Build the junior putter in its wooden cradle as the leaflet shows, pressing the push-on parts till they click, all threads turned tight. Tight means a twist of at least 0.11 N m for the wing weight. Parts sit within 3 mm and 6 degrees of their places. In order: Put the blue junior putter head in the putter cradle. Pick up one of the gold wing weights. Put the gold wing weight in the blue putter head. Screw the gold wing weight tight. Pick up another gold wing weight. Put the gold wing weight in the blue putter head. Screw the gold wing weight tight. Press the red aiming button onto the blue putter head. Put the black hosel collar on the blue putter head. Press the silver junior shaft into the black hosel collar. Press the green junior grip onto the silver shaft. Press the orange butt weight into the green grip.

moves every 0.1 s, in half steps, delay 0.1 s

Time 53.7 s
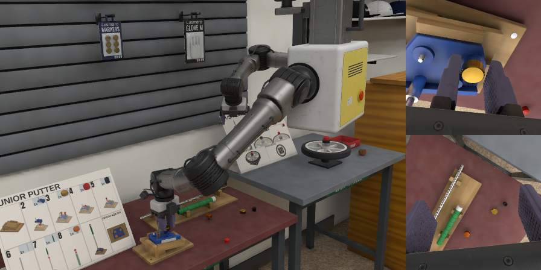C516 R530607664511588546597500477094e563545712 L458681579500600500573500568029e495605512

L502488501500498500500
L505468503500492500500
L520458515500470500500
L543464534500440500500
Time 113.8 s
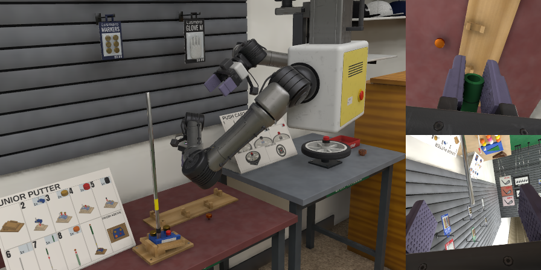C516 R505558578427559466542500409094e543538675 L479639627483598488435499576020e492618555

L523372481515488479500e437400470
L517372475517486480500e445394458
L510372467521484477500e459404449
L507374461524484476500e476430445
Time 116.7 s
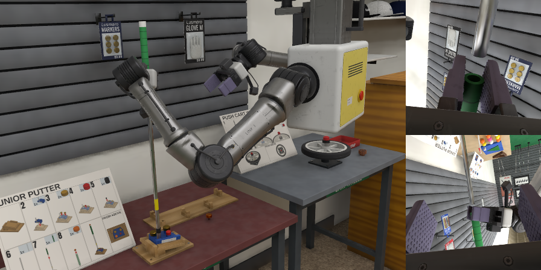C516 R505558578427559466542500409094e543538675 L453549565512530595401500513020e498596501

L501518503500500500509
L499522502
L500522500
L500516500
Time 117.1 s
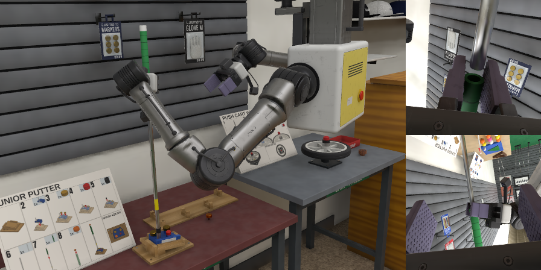C516 R505558578427559466542500409094e543538675 L453553565512530595401500513020e500599502

L500512500
L500510500
L500508500
L500508500
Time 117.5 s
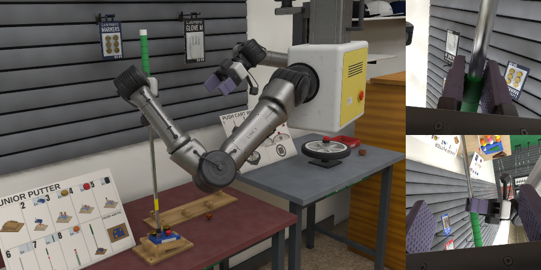C516 R505558578427559466542500409094e543538675 L453555565512530595401500513021e500601502

L500510500
L502510501501500498500
hold
L501508503498500499509
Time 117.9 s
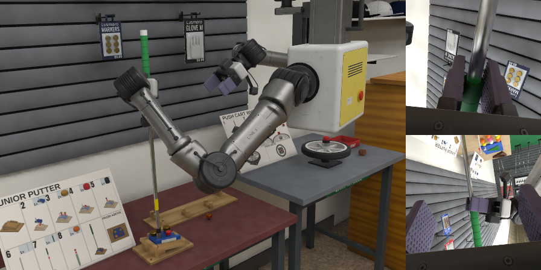C516 R505558578427559466542500409094e543538675 L453556565512529595401500512021e501602502

hold
hold
hold
hold
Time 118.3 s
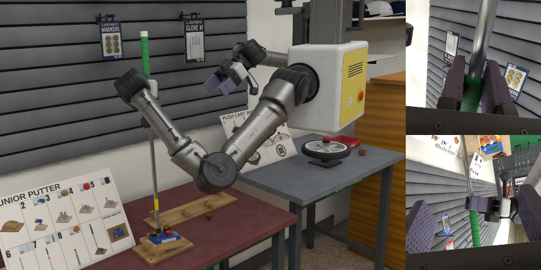C516 R505558578427559466542500409094e543538675 L453557565512530595401500512021e501602502

hold
L500500500500500500490
L500500500
hold
hold
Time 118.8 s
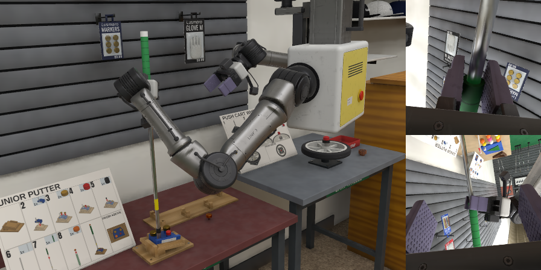C516 R505558578427559466542500409094e543538675 L453557565512530595401500512022e501602502

hold
hold
L500512500
L500536500
L500560500
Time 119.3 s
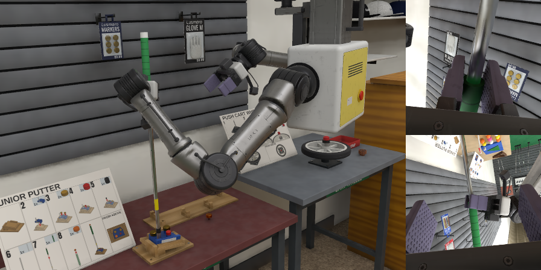C516 R505558578427559466542500409094e543538675 L453560565512530595401500512022e502604503

L500578500
L500588500
L502596501
L502594501
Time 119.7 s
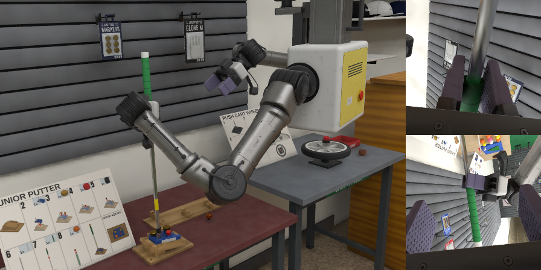C516 R505558578427559466542500409094e543538675 L453577565512529595401500512022e510614506

L500592500
L500580500
L500564500
L500544500
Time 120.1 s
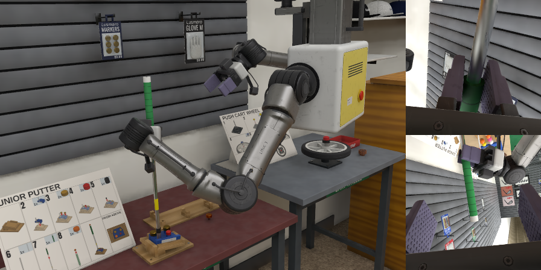C516 R505558578427559466542500409094e543538675 L453594565512529595401500512022e517622508

L500528500
L500516500
L500512500
L500510500
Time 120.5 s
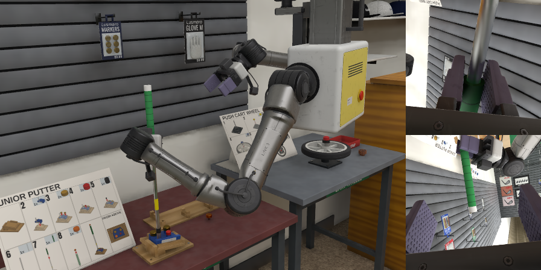C516 R505558578427559466542500409094e543538675 L453598565512529595401500512022e519623508

L501514503
hold
L502514501
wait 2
L501514503496500500500
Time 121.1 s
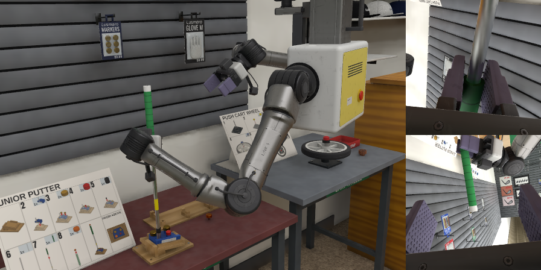C516 R505558578427559466542500409094e543538675 L453598565512529595401500512022e519623509

hold
hold
L504508502
L504502502498500499518
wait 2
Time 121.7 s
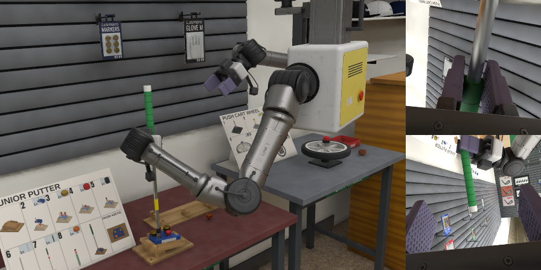C516 R505558578427559466542500409094e543538675 L453598565512530595401500512022e519623508

hold
hold
hold
hold
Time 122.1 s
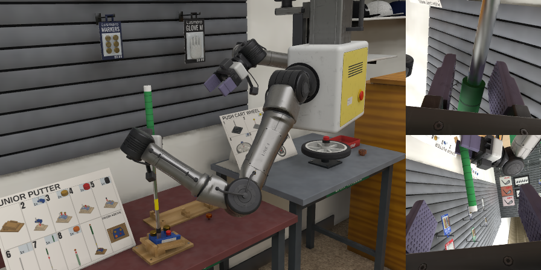C516 R505558578427559466542500409094e543538675 L453598565512530595401501512040e519623508

hold
L500498496
L496498473
L494500450
L507502447
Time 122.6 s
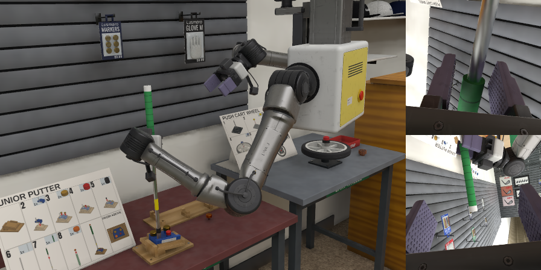C516 R505558578427559466542500409094e543538675 L453598563512530595401501512040e519622508

L527504465497502501500
L563516496489504503500
L591528529479504502500
L600542556469506504500
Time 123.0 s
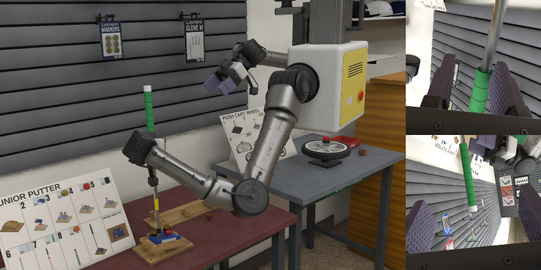C516 R505558578427559466542500409094e543538675 L462600557513535593401500514040e528624503

L592552574461508507500
L580560586458510508500
L571566590455510508504
L563570591454512510500
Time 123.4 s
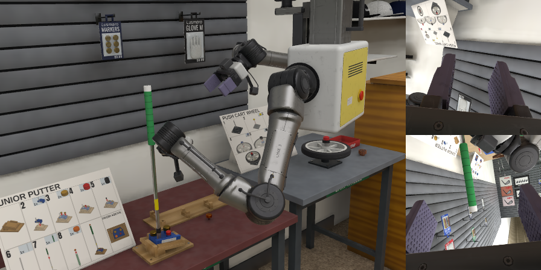C516 R505558578427559466542500409094e543538675 L480611573515561578402500519040e533625501

L558574593454512510500
L549578593454510510500e443502536
L543582592455510513500e441514562
L539586590457510514500e447524581
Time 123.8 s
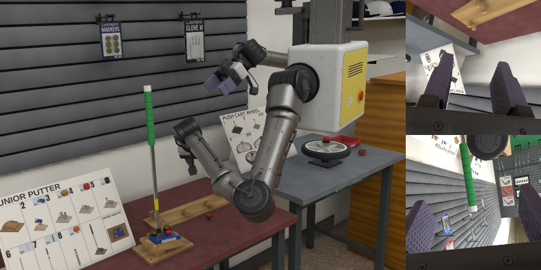C516 R505558578427559466542500409094e543538675 L492628592515584552404501527044e523625508

L534590587459510515500e459532593
L528596582460508513500e456520590
L522600576461508514500e462516586
L512608565466508514500
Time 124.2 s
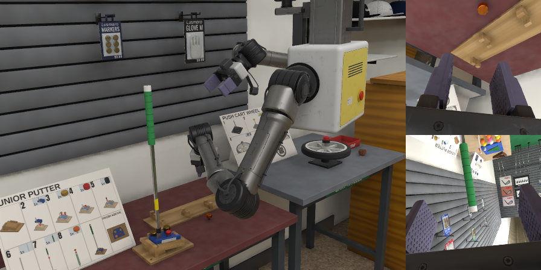C516 R505558578427559466542500409094e543538675 L499648610509597524406501533044e514630527

L507616556471508512500
L500622538477506510500
L492620525483504507500
L486600509491502504500
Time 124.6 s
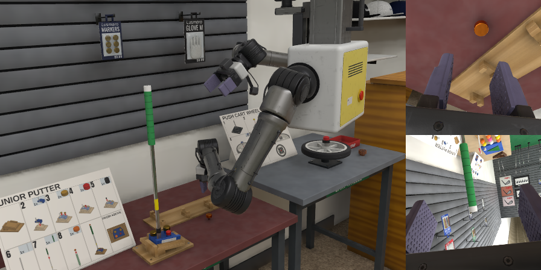C516 R505558578427559466542500409094e543538675 L500672621501600503407500538044e515635540

L487572498496500503500
L492538494
L496514498500500500500
hold
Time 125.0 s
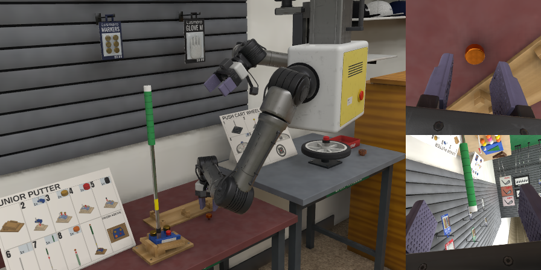C516 R505558578427559466542500409094e543538675 L498685621500600500408500538044e517635542

hold
hold
L499516497
L499530497
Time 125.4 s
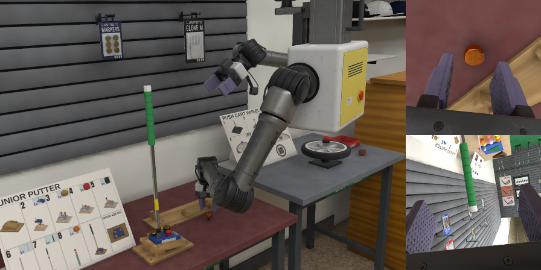C516 R505558578427559466542500409094e543538675 L497686621500600500408500539044e517636542

L501536498
L500530500500500500460
L500518500500500500460
L500506500500500500460
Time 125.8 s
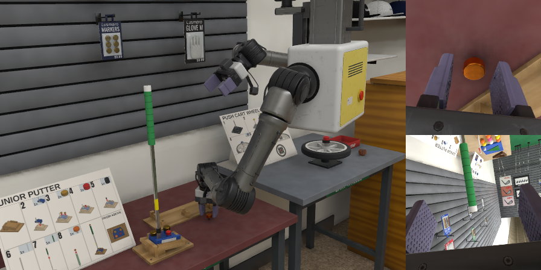C516 R505558578427559466542500409094e543538675 L497693621500600500408500539044e518636542

L500500500500500500461
hold
hold
L499494502
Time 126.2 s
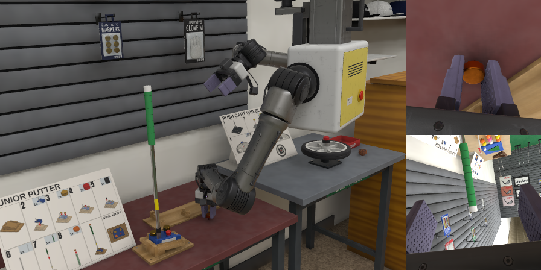C516 R505558578427559466542500409094e543538675 L497693621500600500408500539022e518636542

L497468505
L494436512
L487404520
L484384523
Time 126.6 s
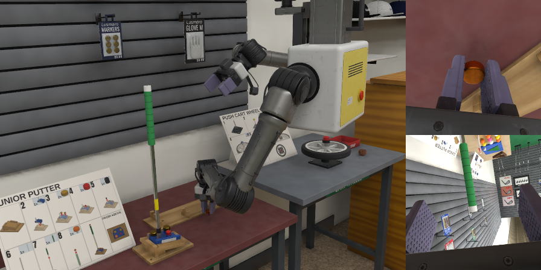C516 R505558578427559466542500409094e543538675 L497684622500600500408500539022e515635543

L481370524
L478368520e439462527
L477366515500500500500e409434519
L473366509e393408512
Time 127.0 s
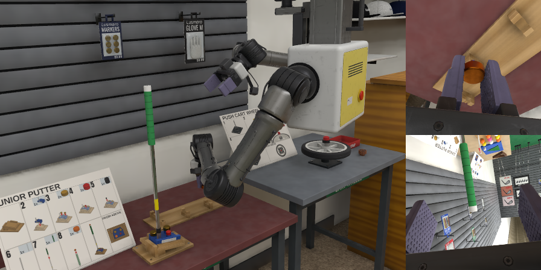C516 R505558578427559466542500409094e543538675 L493656627500600500408500539022e501626548

L471364503e394392509
L470366498e402380503
L468368492e411372497
L466366487e424364490
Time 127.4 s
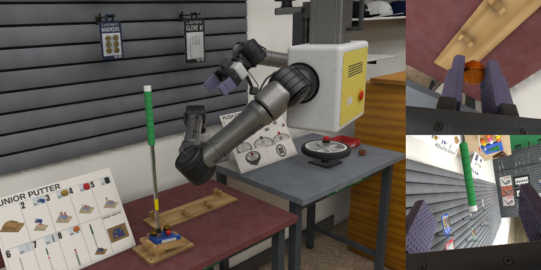C516 R505558578427559466542500409094e543538675 L487628628499600500408499539022e481602549

L464366482e438358481
L463370476e451356473
L460372468e466358462
L458372463e480360456
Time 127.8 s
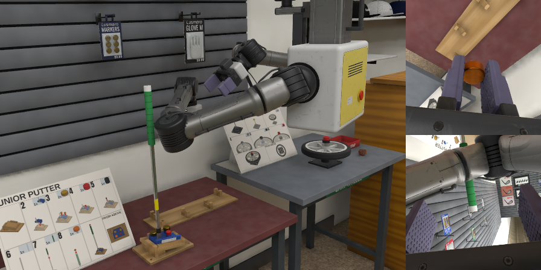C516 R505558578427559466542500409094e543538675 L479600623499600500408499539022e470572544

L457374457e493368456
L457378453e506386454
L456382446e513406453
L454388440e520412447
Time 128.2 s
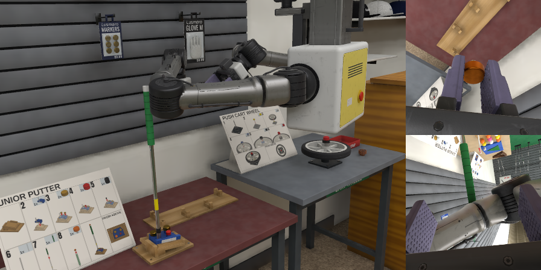C516 R505558578427559466542500409094e543538675 L470574614500600500408500539022e470548534

L453392433e526420446
L452396426e531424448
L453402420e534436448
L454408411e536444447
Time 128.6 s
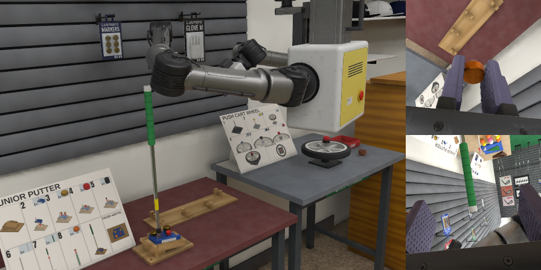C516 R505558578427559466542500409094e543538675 L462554601500600500408500539022e475535525

L455422398e541452442
L460438390e544466437
L474472385e540500431
L488506388e538524425
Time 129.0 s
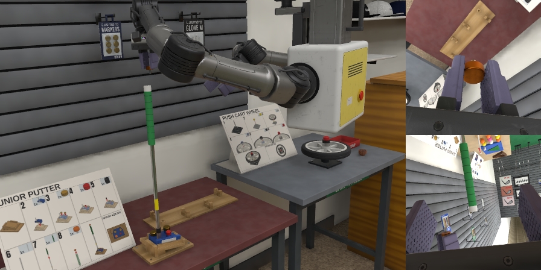C516 R505558578427559466542500409094e543538675 L452537580500600501408500539022e483525513

L505536415e531538435
L515544449
L511532479
L505512496
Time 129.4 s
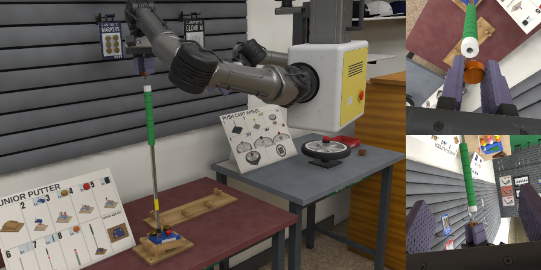C516 R505558578427559466542500409094e543538675 L453543562500600500408500539022e490533498

hold
hold
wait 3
L500506500
L499510502
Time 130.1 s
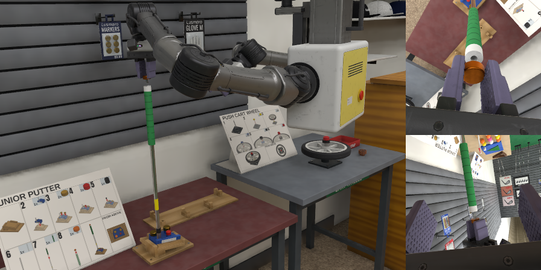C516 R505558578427559466542500409094e543538675 L453543562500600500408500539022e490534498

L499512502
L500508500
L500508500
L500506500
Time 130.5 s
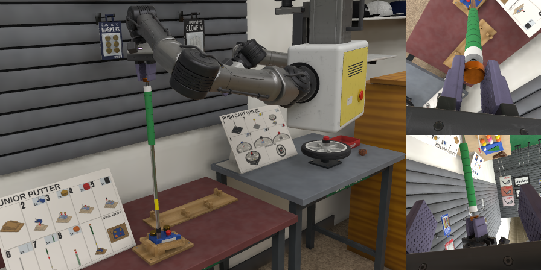C516 R505558578427559466542500409094e543538675 L453545562500600500408500539022e490534498

hold
hold
hold
L500504500
L500506500
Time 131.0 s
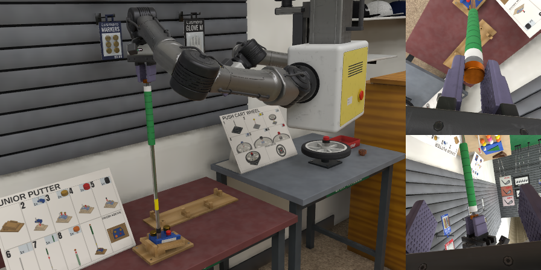C516 R505558578427559466542500409094e543538675 L453546562500600500408500539022e490535498

L500510500
L500510500
L500510500
L500510500
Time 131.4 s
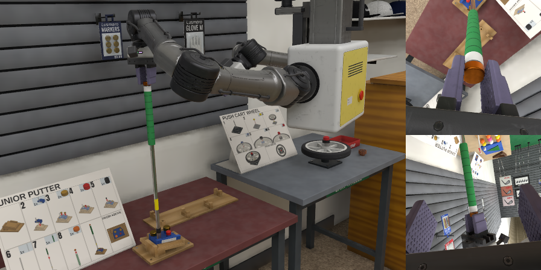C516 R505558578427559466542500409094e543538675 L453548562500600500408500539022e491536497

L500510500
L500514500
L501518498
L501520498
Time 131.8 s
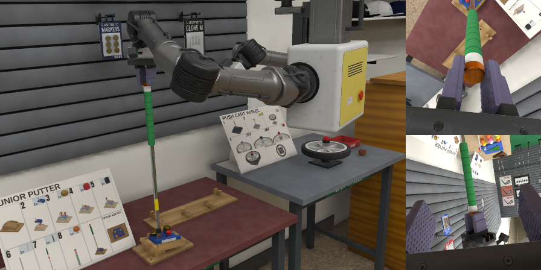C516 R505558578427559466542500409094e543538675 L453549562499600500408499539022e491536497

hold
hold
L502510501
L502504501500500500518
L502502501
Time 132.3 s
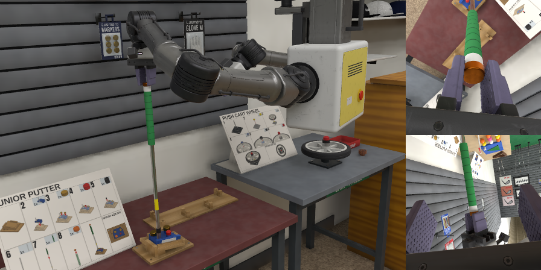C516 R505558578427559466542500409094e543538675 L453549562499600500408499539022e491536497

hold
hold
hold
hold
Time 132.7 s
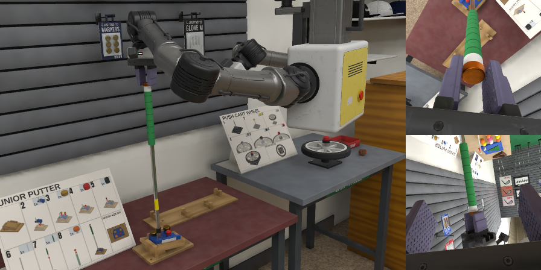C516 R505558578427559466542500409094e543538675 L453549562499600500408499539030e491536497

hold
hold
L500496500
L503480499
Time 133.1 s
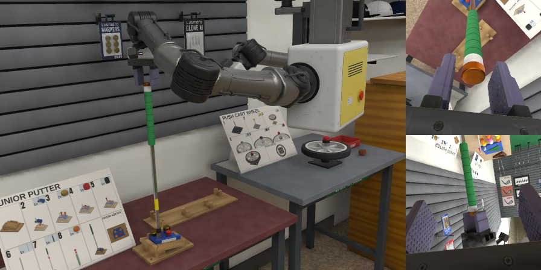C516 R505558578427559466542500409094e543538675 L453549562499600500408499539040e491536497

L510462498500500500530
L533458497e511476497
L559464494e522476484
L580472494e528480476
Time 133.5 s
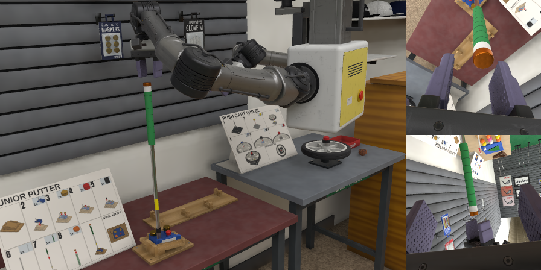C516 R505558578427559466542500409094e543538675 L460541561499600500408499539051e493532496

L584480494e530486473
L573488493e528488476
L557492493e520492483
L533496497
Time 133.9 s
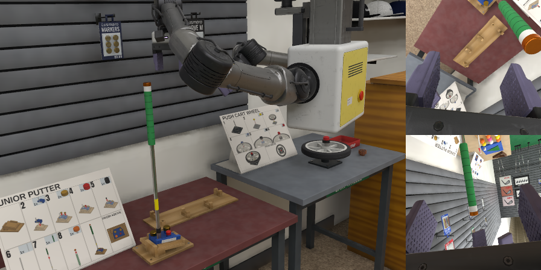C516 R505558578427559466542500409094e543538675 L475538560499600500408499539070e498530491

hold
hold
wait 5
L502500501
hold
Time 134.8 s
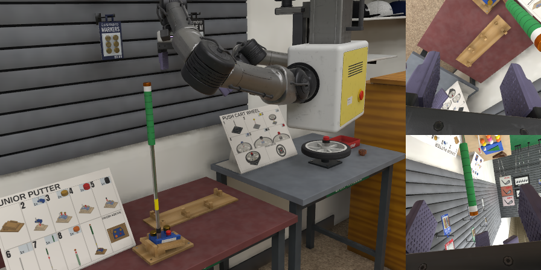C516 R505558578427559466542500409094e543538675 L476538560499600500408499539070e499530491

L500500500
hold
hold
hold
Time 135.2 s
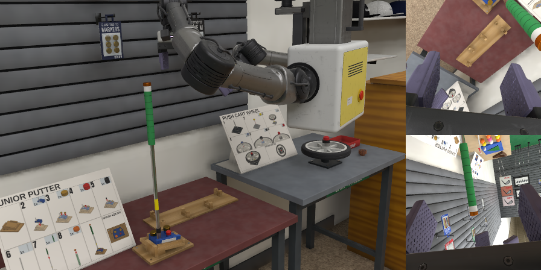C516 R505558578427559466542500409094e543538675 L476537560499600500408499539070e499530491

hold
hold
hold
hold
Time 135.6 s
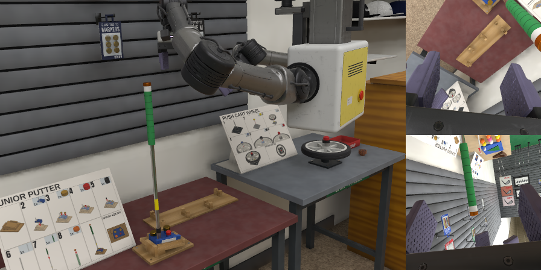C516 R505558578427559466542500409094e543538675 L476538560499600500408499539070e499530491

done
